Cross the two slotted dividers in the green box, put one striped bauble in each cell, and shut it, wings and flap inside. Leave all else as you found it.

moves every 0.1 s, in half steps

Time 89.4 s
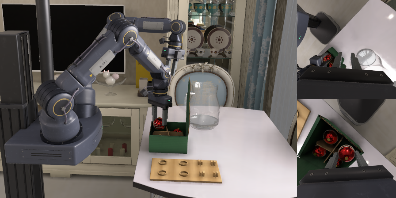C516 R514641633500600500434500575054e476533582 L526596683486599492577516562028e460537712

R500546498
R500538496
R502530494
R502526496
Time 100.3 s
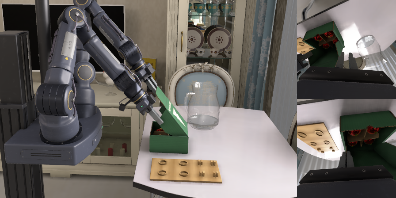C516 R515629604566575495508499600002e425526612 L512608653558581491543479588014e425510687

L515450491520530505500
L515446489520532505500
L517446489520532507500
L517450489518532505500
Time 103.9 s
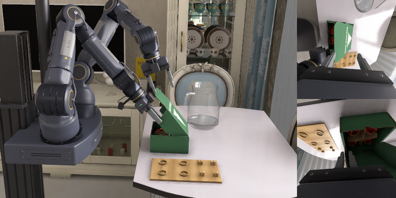C516 R513626604566575496508499600014e423523609 L517596616535594497593465493070e461519683

R472468474512494507500
R483480459519490513500
R500496448525488518500
R515506455527488516500e587464374
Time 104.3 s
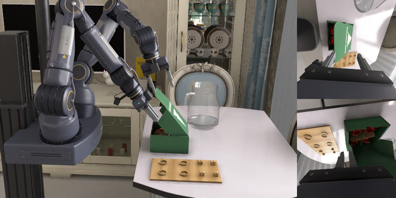C516 R510622596558581510502486599014e430511587 L517596616536593497593464493070e461519683

R524510472523490514500e580484385
R529508484521492514500e578496383
R540508495521492512500e572508411
R548510503519492511500
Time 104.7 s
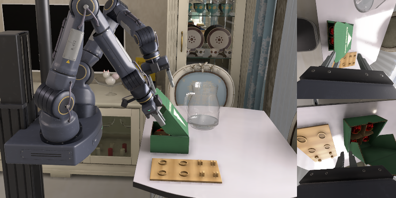C516 R516624592550582526498471596014e447510565 L517596616535593497593464493070e461519683

R550516508519490513500
R561520510523488516500
R575524511527488516500
R583524514529486518500
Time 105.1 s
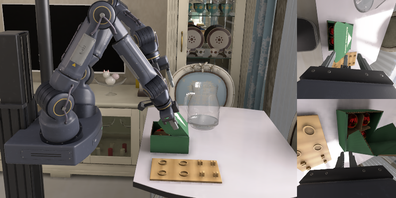C516 R532629594537581546495453588014e463519567 L517596616536593497593464493070e461519683

R579524518529486518500
R566536533529488518500
R551548550527488516500
R528552562521492512500
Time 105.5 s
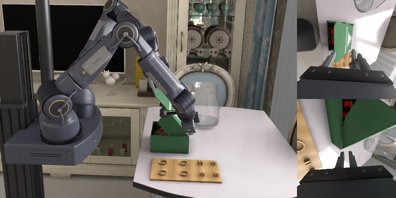C516 R546637601520574565495435576014e482535568 L517596616535593497593464493070e461519683

R508550561514494505500
R497538548506498500500
R496526532502500500500
R495516520
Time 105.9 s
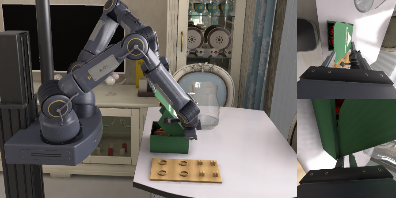C516 R547645611516570569495430572014e488544570 L517596616535593497593465493070e461519683

hold
hold
hold
L492512497
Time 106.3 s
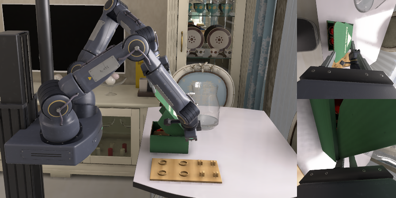C516 R547647612516570570495430571014e488545571 L517596616535594498593465493070e461519683

L486524499
L482532499
L480536501
L480544501
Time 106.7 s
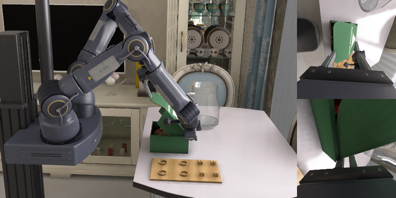C516 R547647612516570570495430571014e488545571 L512602616535594498593465493070e461519683

L484548501
L486552501
L490552499
L500544498
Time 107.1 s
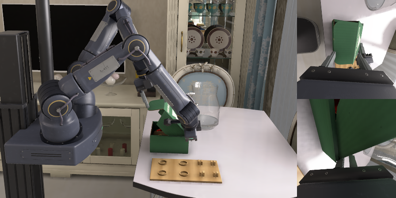C516 R547647612516570570495430571014e488545571 L510614616535594498593465493070e464520681

L508536499500498500500
L514540499500498504500e540526495
L516548499501500510500
L518548497501500516500
